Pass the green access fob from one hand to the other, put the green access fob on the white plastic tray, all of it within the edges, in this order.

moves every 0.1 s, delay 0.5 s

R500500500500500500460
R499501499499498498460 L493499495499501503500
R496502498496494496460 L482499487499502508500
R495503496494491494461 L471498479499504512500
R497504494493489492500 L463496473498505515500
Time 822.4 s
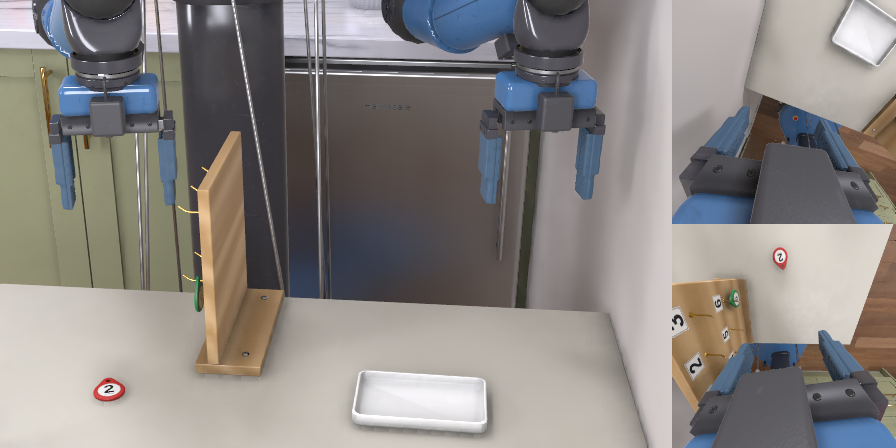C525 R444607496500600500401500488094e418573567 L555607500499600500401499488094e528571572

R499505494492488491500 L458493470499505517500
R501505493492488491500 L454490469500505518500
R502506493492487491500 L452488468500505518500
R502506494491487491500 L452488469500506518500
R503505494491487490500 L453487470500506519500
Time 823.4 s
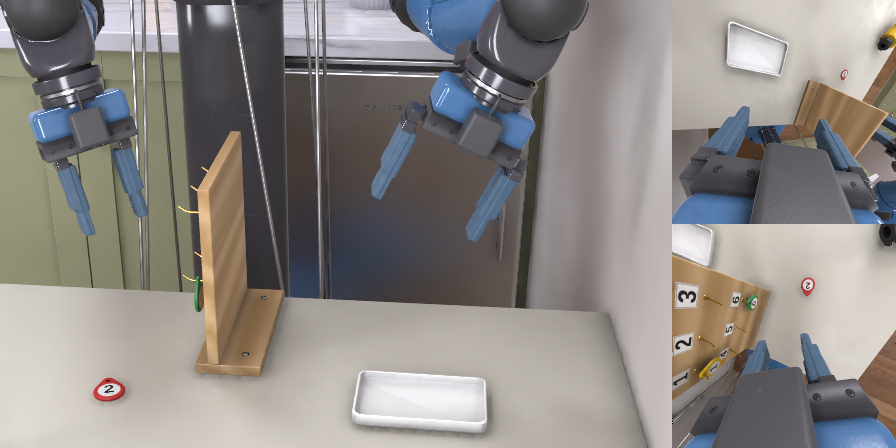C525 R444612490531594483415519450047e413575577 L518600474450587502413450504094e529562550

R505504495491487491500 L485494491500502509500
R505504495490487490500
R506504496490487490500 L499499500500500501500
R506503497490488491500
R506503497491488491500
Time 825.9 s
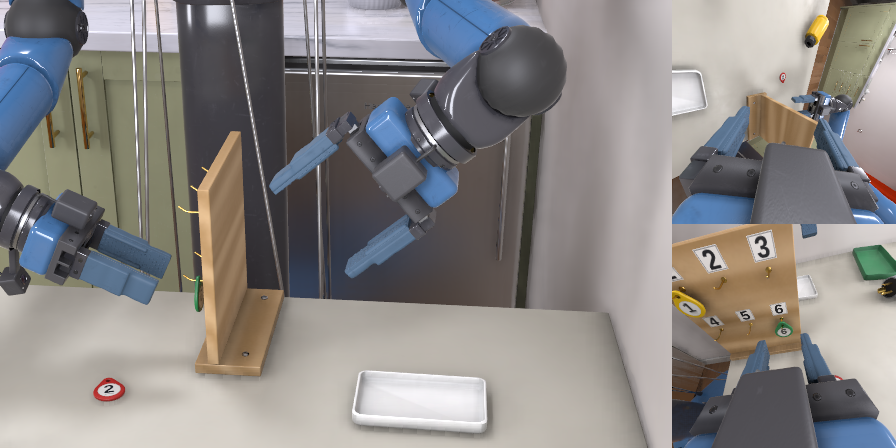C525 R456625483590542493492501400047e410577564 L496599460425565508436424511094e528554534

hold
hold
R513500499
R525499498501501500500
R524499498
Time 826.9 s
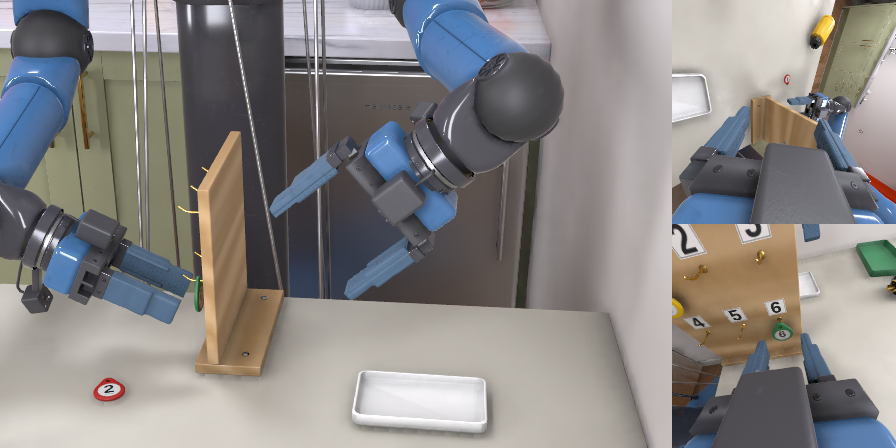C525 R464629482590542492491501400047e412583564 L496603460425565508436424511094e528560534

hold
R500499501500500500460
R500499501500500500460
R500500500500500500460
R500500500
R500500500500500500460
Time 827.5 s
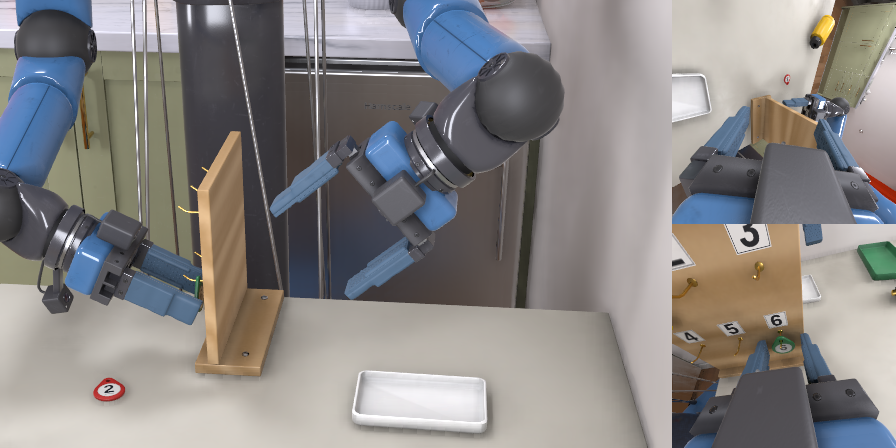C525 R467629482590542491490501400047e412583564 L496603460425565508436424511094e528560534

R500500500500500500469
hold
hold
hold
hold
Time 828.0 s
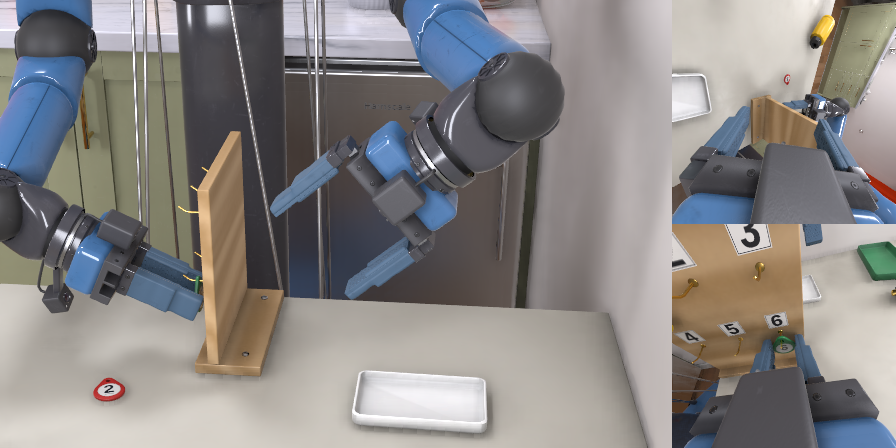C525 R467629482590542491490501400031e412583564 L497603460425565508436424511094e528560534

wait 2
R497499501 L491496501500500501464
R494498501 L480492502501500503500
R492496501 L471490502501500505500
R490494502 L467488502501500506500
R487492502 L464487502502501506500
R484488500500500499500 L462486502502501506500
R480478492499500495500 L462485503501500506500
R476468483498500490500 L462485503501500506500
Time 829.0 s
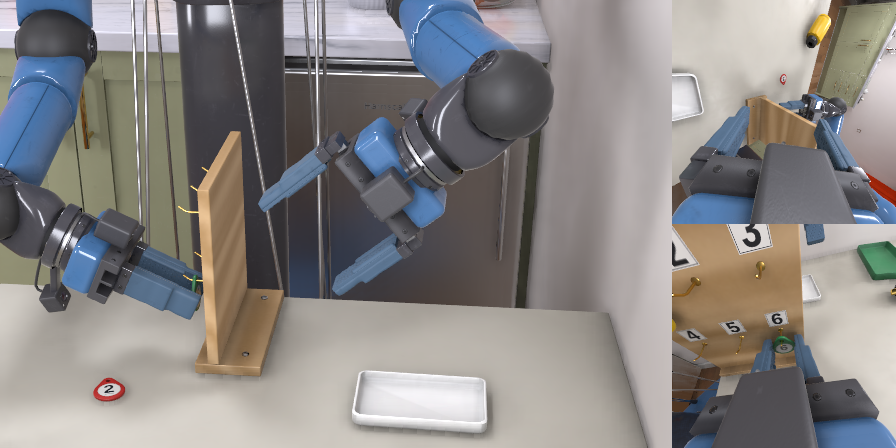C525 R465628482590542491490501400030e412583565 L491601460423563509438422510084e526561534

R476460477498501487500 L463486503502500506500
R479456474498501486500 L465487502502500507500
R482454473498501485500 L469488503501500507500
R484456474498502485500 L475490503501500506500
R488466480498502486500 L485494502501500504500
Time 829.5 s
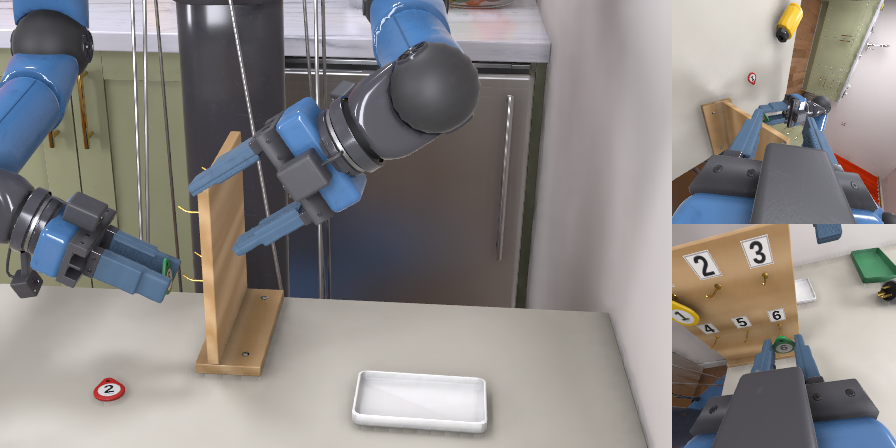C525 R457622481592539491490500401030e410583565 L472594461417554511446416509058e520561534

R493477487498501488500 L493496501501500503500
R497488493499501493500 L497498501501500502500
hold
hold
hold
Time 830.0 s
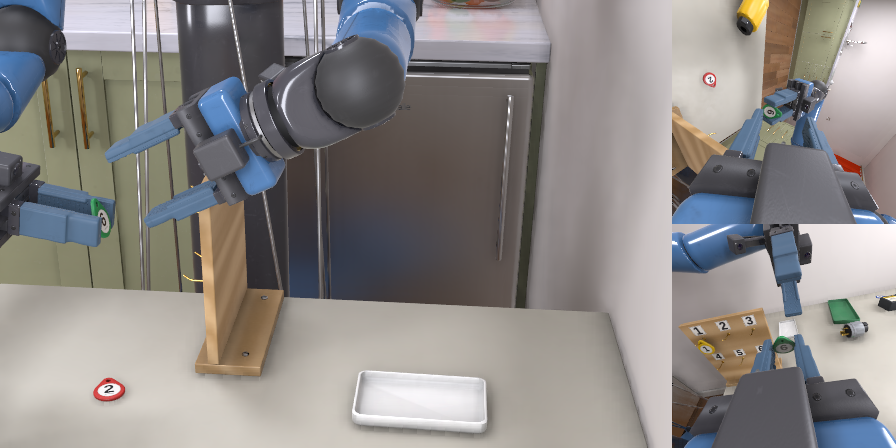C525 R446596466599511487487500401030e404578550 L453587462411543513457410506058e513560534

hold
L489504501499500501500
L478508502
L478509503499500501500
L484507502
R500499501 L491504502
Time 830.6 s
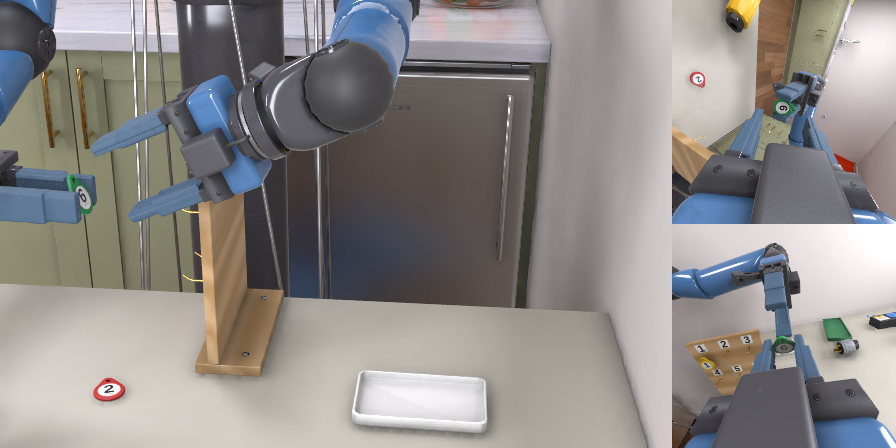C525 R444592463599502486486500401030e404577548 L452587462410541513459409506058e513560534

L495501501
L498501501
hold
hold
L500500500500500500460
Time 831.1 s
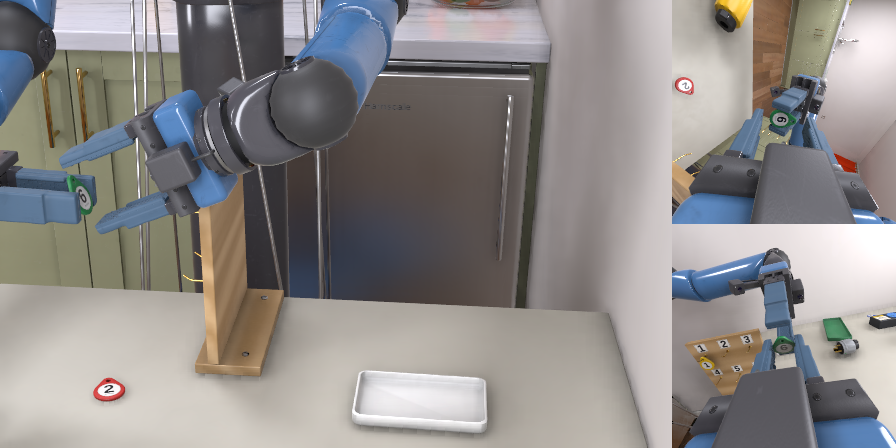C525 R444592463599502486486500401030e404577548 L444590463409540513461408507058e509560534

L500500500500500500460
L500500500500500500460
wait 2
L501499501500500500460
L500499501500500500490
L500499501500500500490
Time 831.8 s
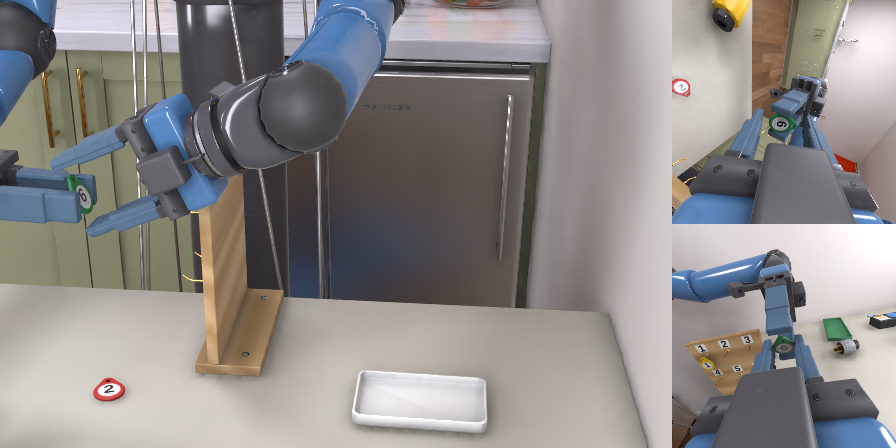C525 R444592463599502486486500401030e404578548 L442591463409540513461408507058e508560534

L500499500500500500490
hold
hold
hold
hold
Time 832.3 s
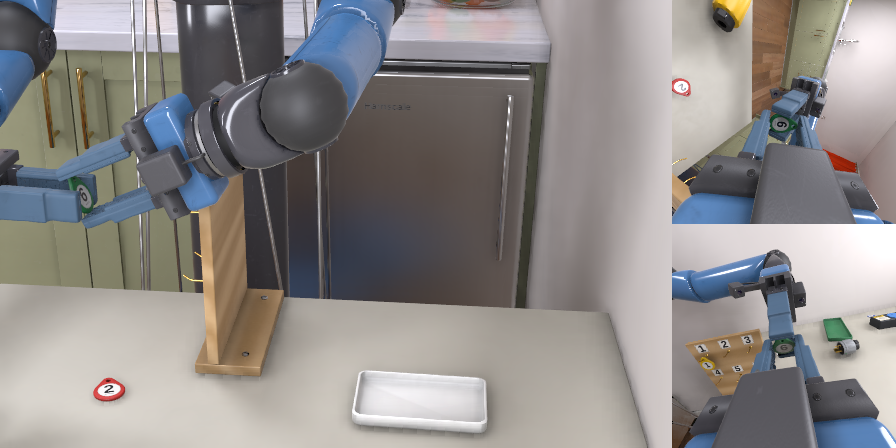C525 R444592463599502486486500401030e404578548 L442591463409540512461408507039e508560534

hold
hold
hold
L501499501
hold
hold
R499500500500500500525
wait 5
R499500500 L501499500
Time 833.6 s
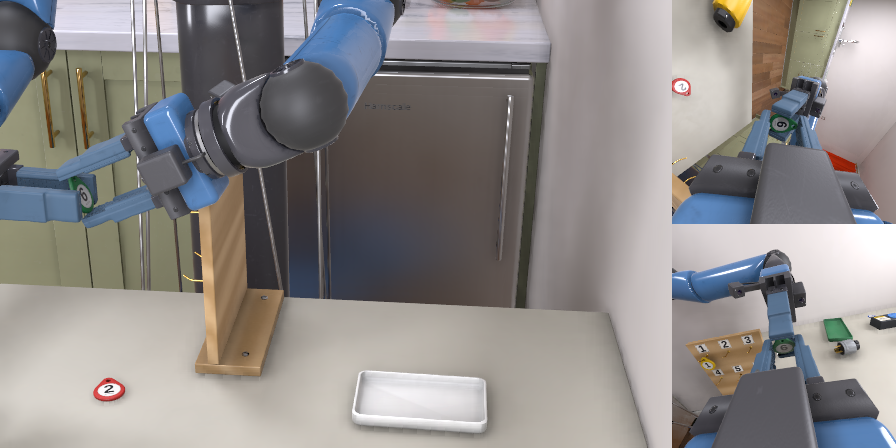C525 R444592463599502487487500401030e404578548 L442591463409540512460408507039e508560535

R493503501 L506497499
R485507503 L512496498500500499500
R476510504 L521502497499500495500
R471512505 L528510496499500490500
R473511504 L533517495498499487500
R479509503 L537522495498499484500
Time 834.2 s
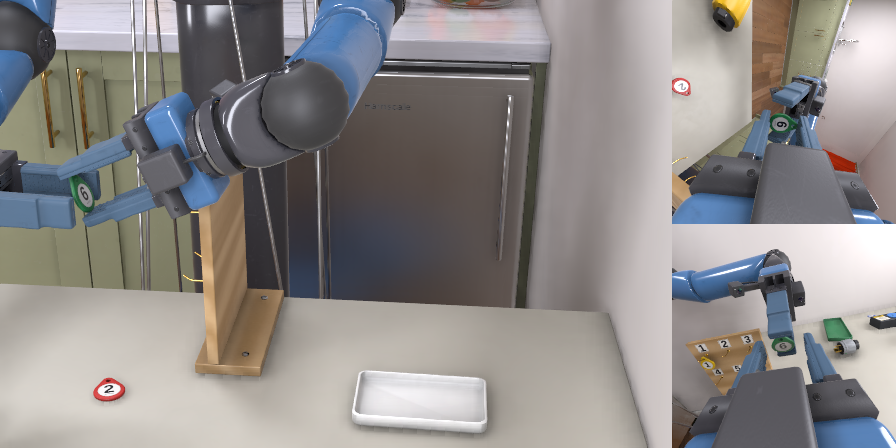C525 R444592463599502486486500401055e404577548 L442590463409540512461408507039e509560534

R489505502 L541525495498500483500
R497501501 L543526496498500482500
L545527497497499481500
L546528497497499481500
L546529498498499481500
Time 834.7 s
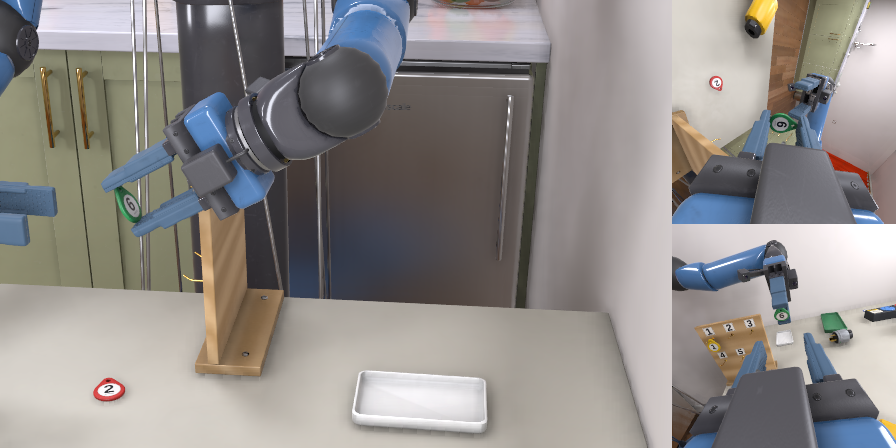C525 R430598465599501486486500401055e398575545 L457595461417554511446416508039e514561535

L546529499498499481500
L546529499497499480500
L545528499497500480500
L544526499498500481500
L543524499498499482500
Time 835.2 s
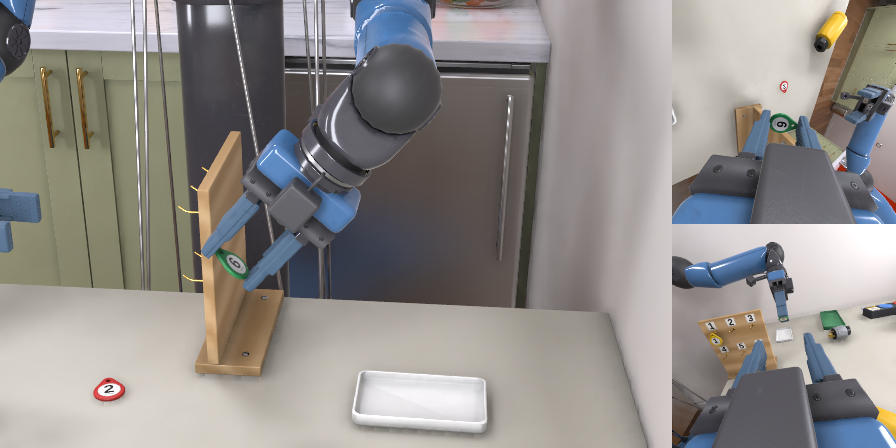C525 R429599465599502486486500401055e398575545 L479609459437578508423437510039e518561535

L539522499497499482500
L535521500497499483500
L528518500498500485500
L520513500498500487500
L510507500
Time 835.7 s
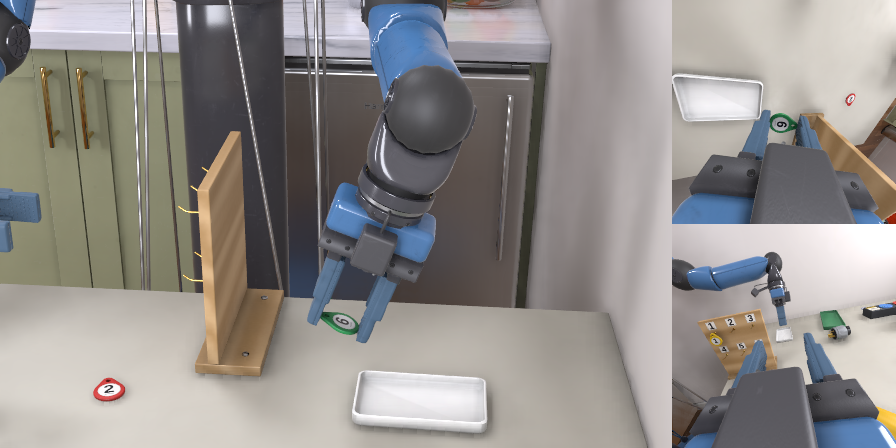C525 R429599465599502486486500401055e398575545 L505625459469595504406469511039e520563537

L503502500499500498500
L500500500
hold
hold
hold
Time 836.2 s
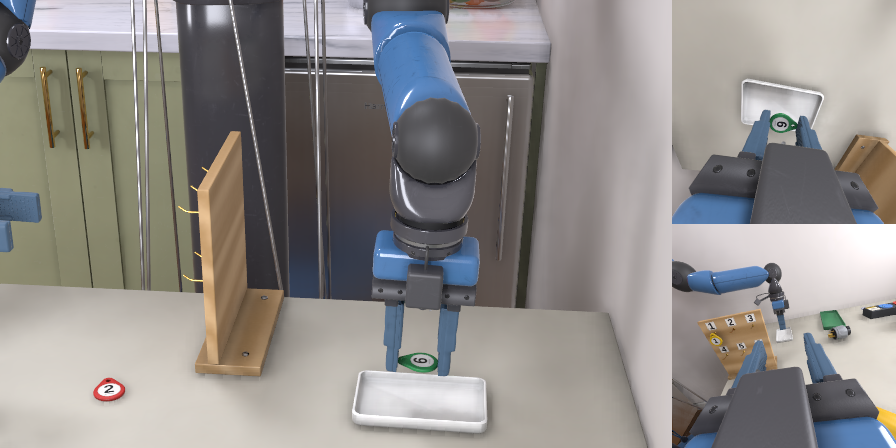C525 R429599465599502486486500401055e398575545 L523636460499600500400499510039e521564539

hold
L499500500
hold
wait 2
L500511500
L500521500
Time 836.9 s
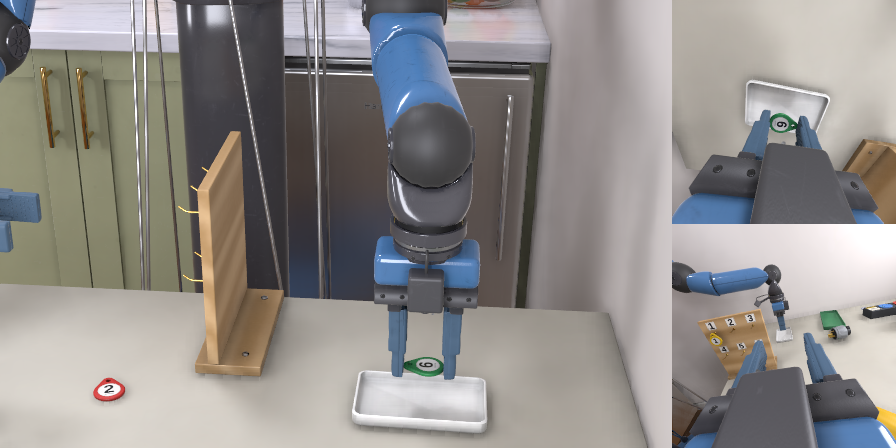C525 R429599465599502486486500401055e398575545 L523636460500600500401500510039e521565539

L500520500
L500514500
L500509500
L500505501
hold
hold
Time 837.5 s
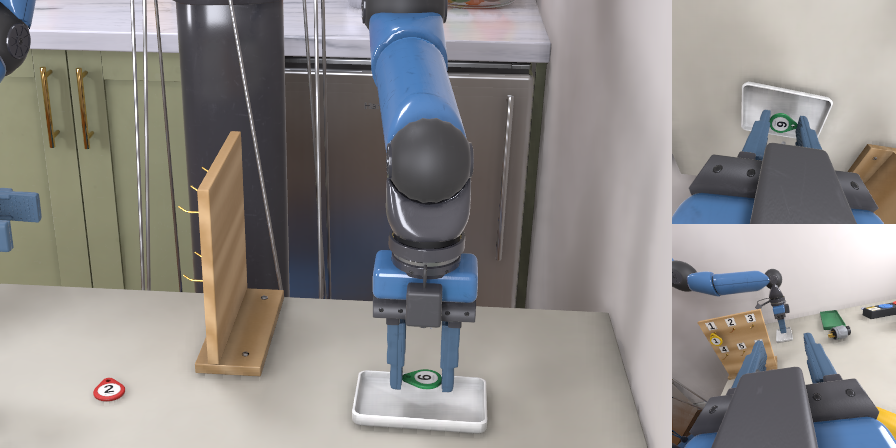C525 R429599465599502486486500401055e398575545 L523642460500600500400500510039e521563537

hold
L500500500500500500513
hold
hold
hold
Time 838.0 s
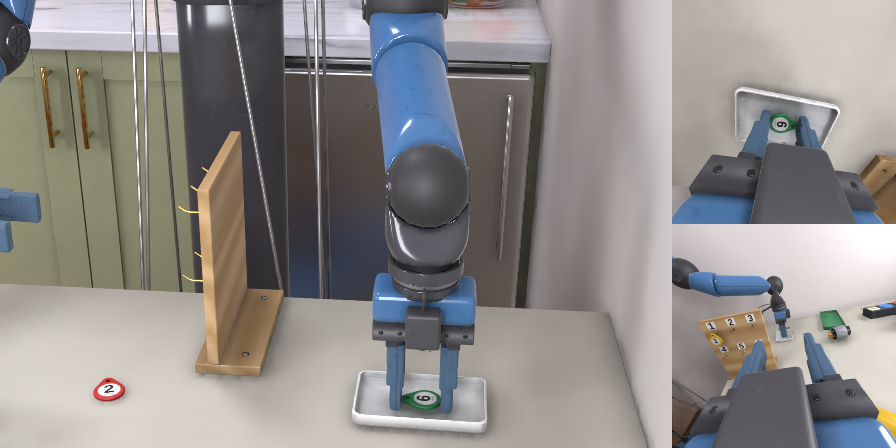C525 R429599465599502486486500401055e398575545 L523646460500600500400500510039e521562536

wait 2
L501497500
L501485500
L500471500
L500458500
L500451501
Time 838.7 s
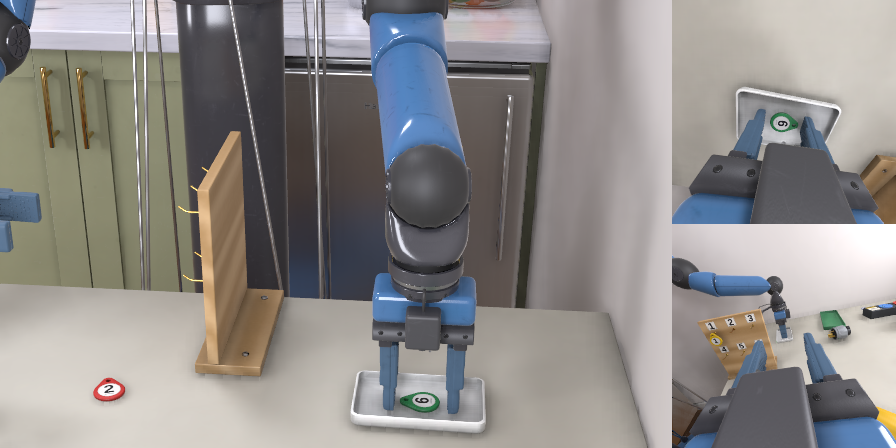C525 R429599465599502486486500401055e398575545 L523646460500600500400500510052e521562536

L500451501
L499459501
L500476500
hold
hold
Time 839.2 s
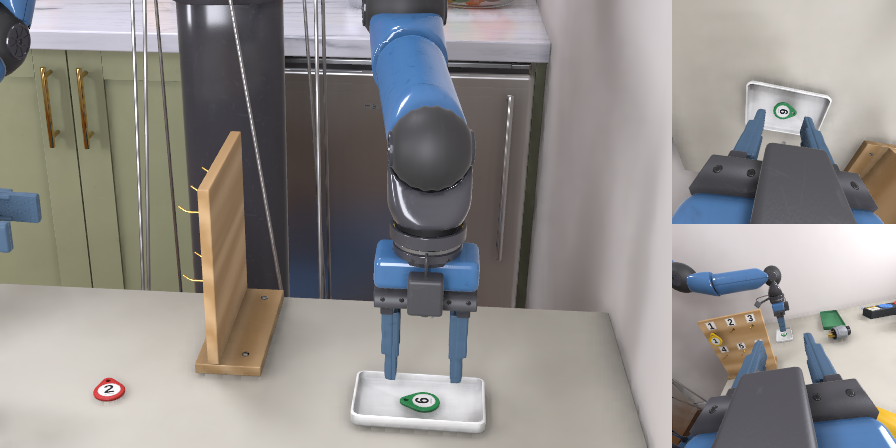C525 R429599465599502486486500401055e398575545 L523634459500600499401500510052e521565539

hold
hold
hold
hold
hold
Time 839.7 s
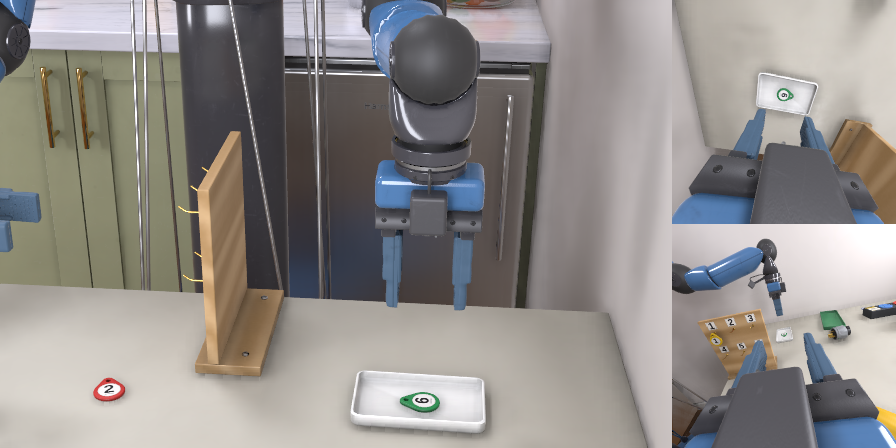C525 R429599465599502486486500401055e398575545 L523617460500600499401500510052e521565540

hold
hold
hold
hold
hold
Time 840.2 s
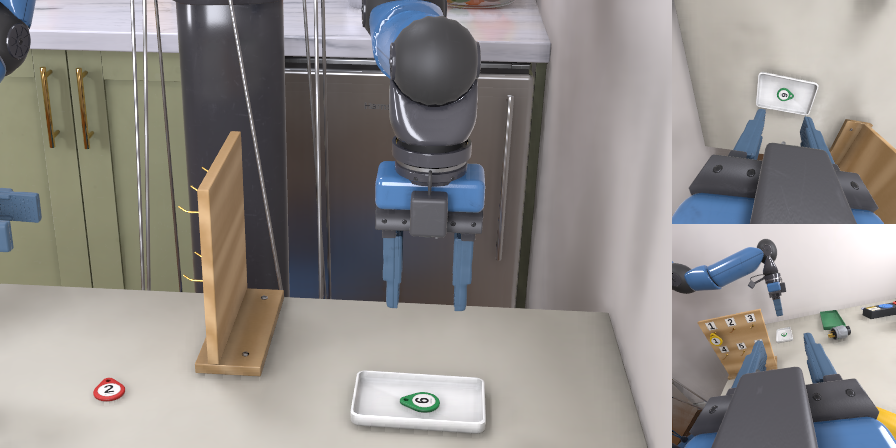C525 R429599465599502486486500401055e398575545 L523617460500600500401500510052e521565539

hold
hold
hold
hold
hold
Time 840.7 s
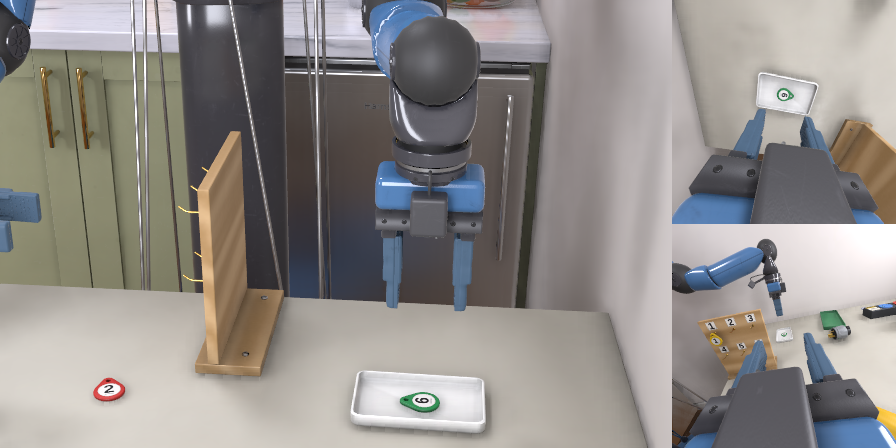C525 R429599465599502486486500401055e398575545 L523617460500600500401500510052e521565539

done
